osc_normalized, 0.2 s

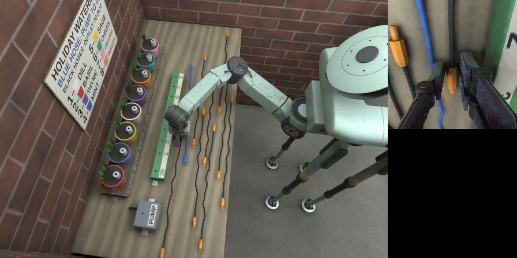R 731 101 22, 0 -16 -99, 100 0 0, 19. Base. Camera 601 621 1131, 6 -45 -89, -99 -13 0

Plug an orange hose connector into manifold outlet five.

[0.000, 0.000, 0.000, 0.000, 0.000, 0.000, 1.00, 0.000, 0.000, 0.000]
